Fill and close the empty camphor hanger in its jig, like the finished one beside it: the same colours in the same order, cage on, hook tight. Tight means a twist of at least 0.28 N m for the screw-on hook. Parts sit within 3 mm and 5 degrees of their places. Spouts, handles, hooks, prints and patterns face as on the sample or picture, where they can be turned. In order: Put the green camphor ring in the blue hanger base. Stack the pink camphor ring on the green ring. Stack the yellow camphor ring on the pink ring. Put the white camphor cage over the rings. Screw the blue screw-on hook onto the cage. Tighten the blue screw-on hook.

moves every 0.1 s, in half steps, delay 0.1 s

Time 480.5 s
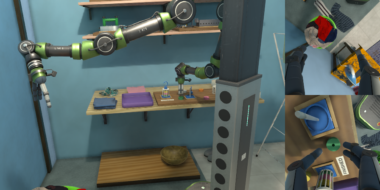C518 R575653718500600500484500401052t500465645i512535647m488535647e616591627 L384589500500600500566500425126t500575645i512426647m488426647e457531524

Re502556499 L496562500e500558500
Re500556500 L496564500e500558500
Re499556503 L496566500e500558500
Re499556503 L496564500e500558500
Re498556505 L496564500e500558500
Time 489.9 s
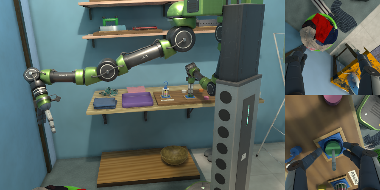C518 R598655723499600499471499404052t500465645i512534647m488534647e621619628 L384618500500600500566500425126t500575645i512426647m488426647e457559524

R611496459499578498500
R615498458501582497500
R605504460501574497500
R588508466501558497500
R564514476499540498500
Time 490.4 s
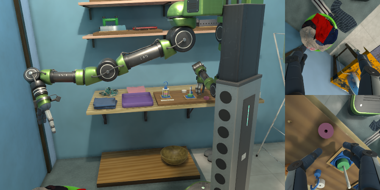C518 R618653715499600500431499427052t500465645i512534647m488534647e624621622 L384618500500600500566500425126t500575645i512426647m488426647e457559524

R540518486499524498500
R519516492
hold
R499506498
hold
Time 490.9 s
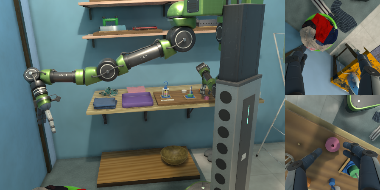C518 R627655712499600500419499441052t500465645i512534647m488534647e626621619 L384618500500600500566500425126t500575645i512426647m488426647e457559524

hold
R497512499t500502500i500498500m500498500
R499520498t500505500i500496500m500496500
R499530498t500501500i500499500m500499500
R497534499t500504500i500496500m500496500
